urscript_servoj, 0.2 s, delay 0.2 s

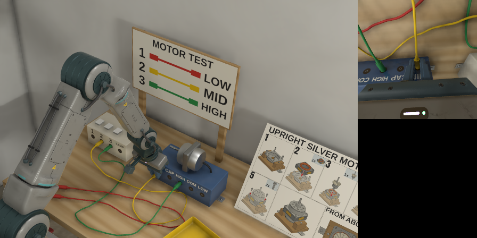R joints 1 36 -2 117 11 8 -12, 579 -22 829, 33 -1 -94, 1 100 0, 12. Torso joints 498. Base. Camera -341 -670 1901, 68 42 -60, 56 -83 5
servoj([0.0151, 0.6297, -0.0360, 2.0398, 0.1952, 0.1411, -0.2154])
rq_move(228)
set_torso([0.498])
set_base([0.000, 0.000, 0.0000])

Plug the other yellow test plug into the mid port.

servoj([0.0189, 0.6377, -0.0312, 2.0270, 0.1948, 0.1312, -0.2173])
rq_move(255)
set_base([0.000, 0.000, -0.0001])
